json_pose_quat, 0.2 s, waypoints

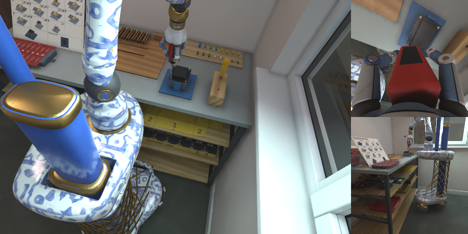R 394 -162 1068, 11 2 -99, -10 -99 -3, 36, tips 0 -28 145, 29 15 146, -13 11 142. Base. Camera -388 -290 1628, 63 6 -78, 22 -97 10
{"arm": {"position": [0.394, -0.162, 1.068], "rotation": [0.014, -0.997, 0.052, -0.053], "gripper": 0.036, "thumb": [0.000, -0.028, 0.145], "index": [0.029, 0.015, 0.146], "middle": [-0.013, 0.011, 0.142]}, "base": [0.000, 0.000, 0.000]}

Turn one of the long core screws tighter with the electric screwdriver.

{"arm": {"position": [0.395, -0.162, 1.077], "rotation": [0.014, -0.997, 0.053, -0.054], "gripper": 0.021, "thumb": [0.000, -0.003, 0.133], "index": [-0.002, -0.007, 0.128], "middle": [0.008, 0.001, 0.128]}}
